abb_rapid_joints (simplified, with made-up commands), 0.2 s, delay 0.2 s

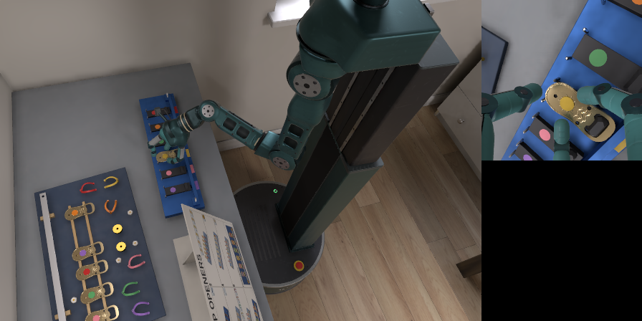R joints 42 -7 107 50 -58 125, 429 -160 51, 41 5 -91, -91 -4 -41, 43, tips 0 -33 152, 24 14 150, -24 14 150. Torso joints 728. Base. Camera 419 488 1135, -19 -46 -87, -97 24 9
MoveAbsJ [42.3,-6.7,107.2,50.2,-58.0,124.9], v10, fine, tool0;
g_MoveTo 42.8;
Set_thumb [0.0,-33.3,152.4];
Set_index [24.3,14.0,149.9];
Set_middle [-24.0,13.8,150.2];
Set_torso [727.7];
Set_base [0.0,0.0,0.0];

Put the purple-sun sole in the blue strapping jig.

MoveAbsJ [41.4,-6.5,108.0,49.2,-57.8,126.5], v30, fine, tool0;
g_MoveTo 49.3;
Set_thumb [0.0,-33.7,152.3];
Set_index [29.1,16.5,152.5];
Set_middle [-28.1,16.3,152.4];
